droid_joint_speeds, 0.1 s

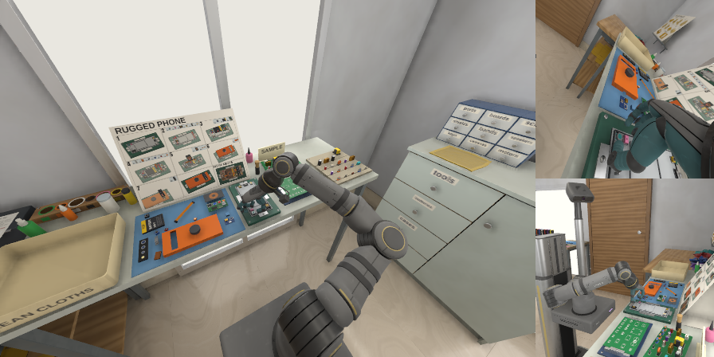R joints 86 81 116 113 -52 78 -31, 402 -21 871, 0 -1 -100, 42 91 -1, 16, tips 14 20 91, 15 61 92, 5 37 59. Torso joints 368. Base. Camera 16 119 1352, 69 -35 -63, -46 -89 0

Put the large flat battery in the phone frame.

[-0.36, -0.18, 0.03, -0.16, 0.06, -0.04, 0.06, 0.56, -0.008, -0.053, 0.041, -0.004, 0.043, 0.057, 0.000, 0.000, 0.000, 0.000, 0.000, 0.000, 0.00]
